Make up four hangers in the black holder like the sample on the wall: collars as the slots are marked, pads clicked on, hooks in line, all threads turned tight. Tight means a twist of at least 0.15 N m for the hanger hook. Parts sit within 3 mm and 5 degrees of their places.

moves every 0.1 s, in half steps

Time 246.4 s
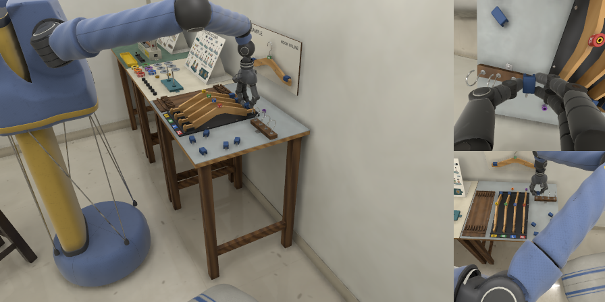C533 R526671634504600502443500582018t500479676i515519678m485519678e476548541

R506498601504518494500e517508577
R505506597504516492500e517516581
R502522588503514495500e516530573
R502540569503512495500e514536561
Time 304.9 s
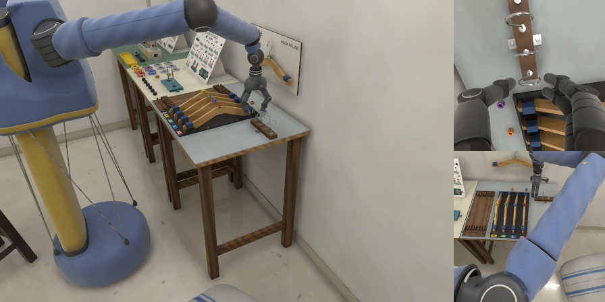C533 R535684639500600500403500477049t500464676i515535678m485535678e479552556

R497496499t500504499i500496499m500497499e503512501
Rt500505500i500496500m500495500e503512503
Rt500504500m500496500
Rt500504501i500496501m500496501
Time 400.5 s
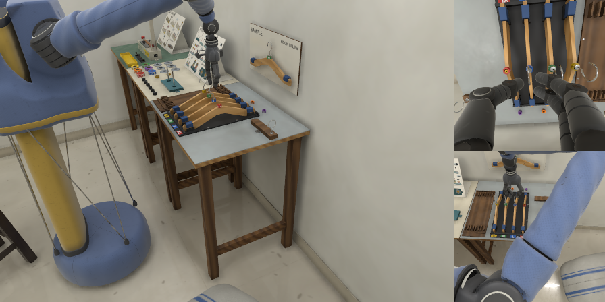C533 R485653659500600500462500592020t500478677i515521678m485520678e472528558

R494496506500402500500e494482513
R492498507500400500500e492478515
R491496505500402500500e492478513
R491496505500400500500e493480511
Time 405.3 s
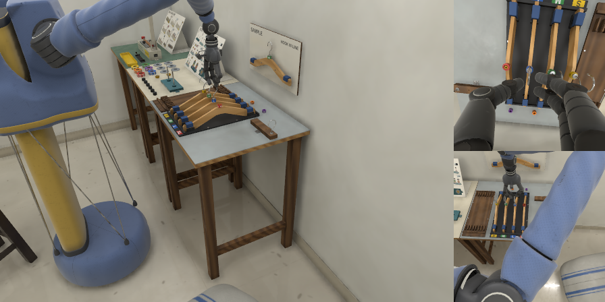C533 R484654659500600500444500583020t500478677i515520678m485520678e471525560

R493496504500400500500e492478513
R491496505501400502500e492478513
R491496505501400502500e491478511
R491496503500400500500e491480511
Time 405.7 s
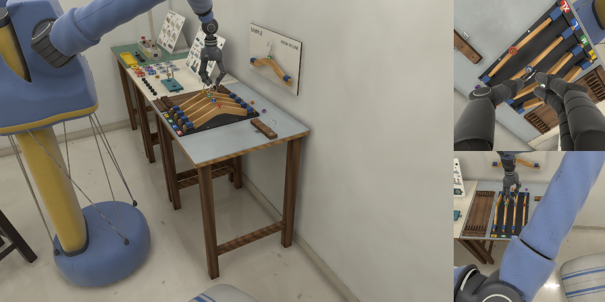C533 R483653660500600500403500522020t500478677i515520678m485520678e469519563

R490498501500402500500e489478512
R492496501500400500500e489478510
R491496497500400500500e489478510
R489502497500406500500e502502499
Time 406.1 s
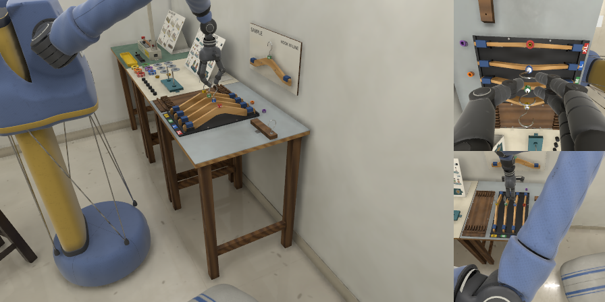C533 R482653660500600500413500451020t500478677i515520678m485520678e466514566

R491512499500420500500e522546484
R494526500500444500500e532566481
R496534501500474500500
R499528503500516500500
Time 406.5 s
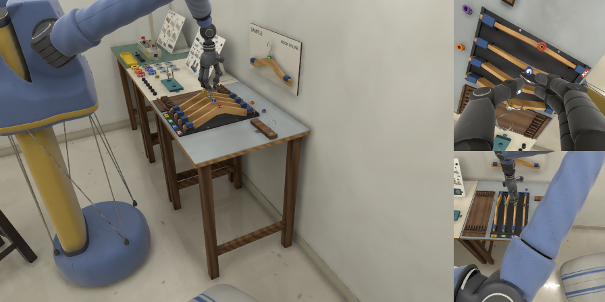C533 R481659660500600500433500426020t500478677i515520678m485520678e470522563

R499514504500562500500
R501504504499590498500e514534491
R503500503499598498500
R505500503500600500500e510528492
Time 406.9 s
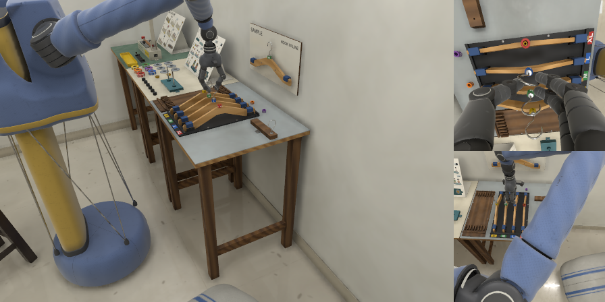C533 R482661660500600500402500482020t500478677i515520678m485520678e473529562

R505498503500598500500
R504498501499598498500
R502498499499598498500e509528489
R501498497499594498500e506518492
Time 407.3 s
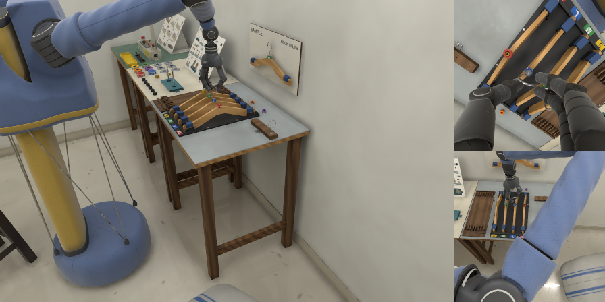C533 R484661660500600500414500552020t500478677i515520678m485520678e475534560

R501498497499592498500i500501499e503508495
R501498497500594500500e504510492
R501496496500596500500t500501500
R500498494499600498500i500500501e508526485
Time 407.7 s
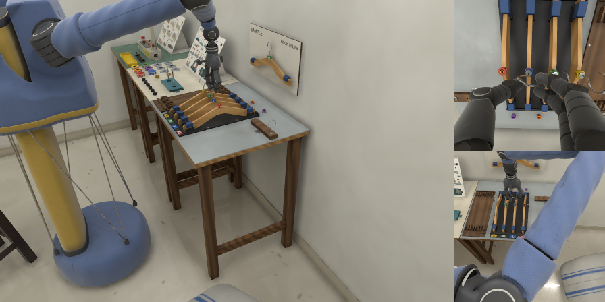C533 R485661659500600500469500595020t500478677i515521677m485520678e475536559

R497498492499598498500
R496496495500598500500e506524485
R494498496500600500500
R494498496499600498500t500499500e506524485
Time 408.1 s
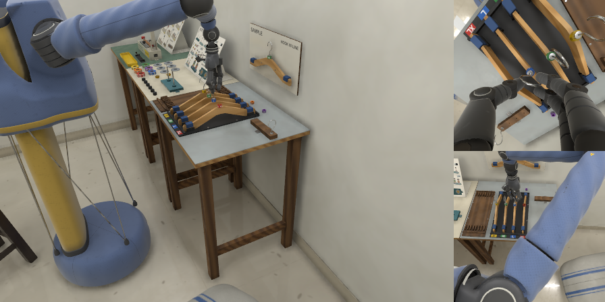C533 R484661657500600500541500591019t500479677i515521679m485520678e476541556

R494498496499596498500i500499499
R494496496500590500500e503518491
R496492499500540500500e494478500
R499482503500476500500e488452508
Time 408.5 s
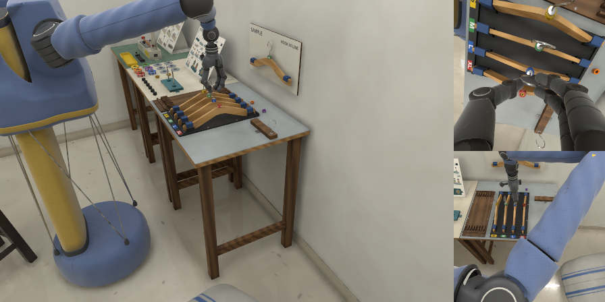C533 R484660657500600500575500566020t500478677i515520678m485520678e476541555

R499466504500446500500e487456506
R499456504500442500500e488464502
R501464504500432500500e490472501
R499484504500416500500e494480506
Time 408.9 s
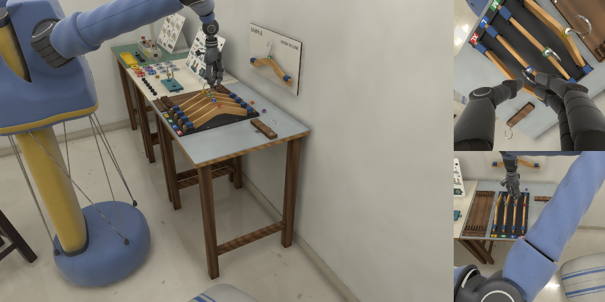C533 R485653657500600500535500594020t500478677i515520678m485520678e474532556

R500496506500408500500e496484512
R499498509500408500500
R496498508500410500500
R494496508500408500500
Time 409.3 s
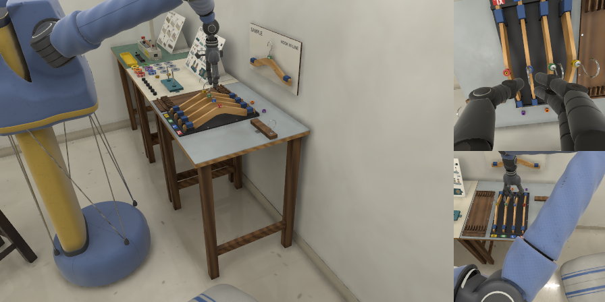C533 R485654659500600500468500595020t500478677i515520678m485520678e473529558

R494496506500404500500
R493496504498402501500
R491498505498400501500
R492498507500400500500e494482513
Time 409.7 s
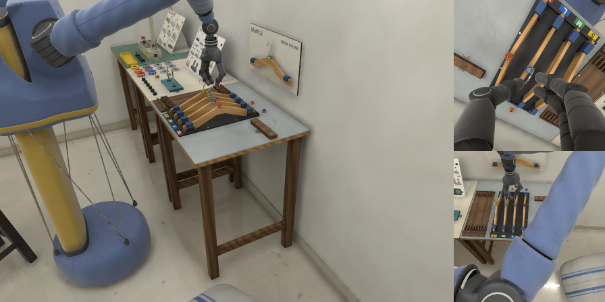C533 R484654660500600500413500549020t500478677i515520678m485520678e472525561

R491498505500400500500e491478509
R490496501500400500500e491478509
R489496499500400500500e490478508
R491496499500400500500e490478508
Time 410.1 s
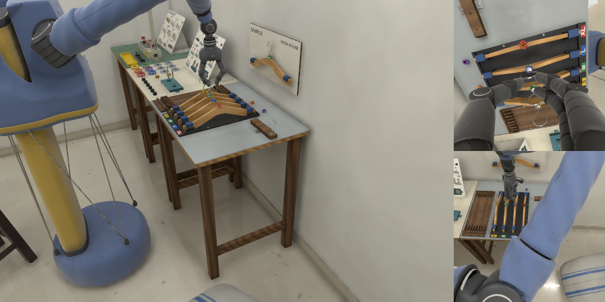C533 R482654660500600500403500477020t500478677i515520678m485520678e469520563

R491500499501402502500e494488506
R491506499501412502500e509518495
R493516498500430500500e515530493
R493530498500460500500
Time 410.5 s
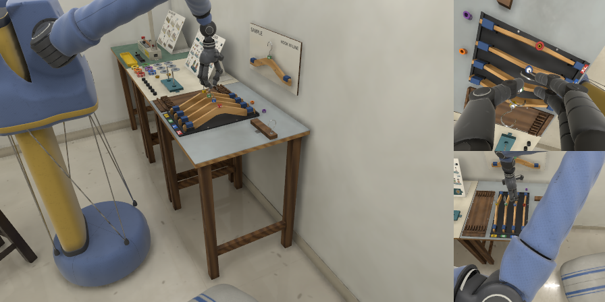C533 R481657660500600500432500427020t500478677i515520678m485520678e469520563

R496534501500494500500
R499522504499540498500
R502508506499580498500
R503500503500598500500e512530492
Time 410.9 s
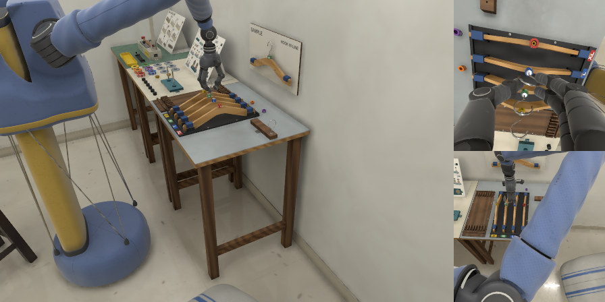C533 R482661660500600500410500456020t500478677i515520678m485520678e472526564

R505498503502602499500i500501501
R504498501499602498500
R504498501499600498500e510530492
R504498501499600498500
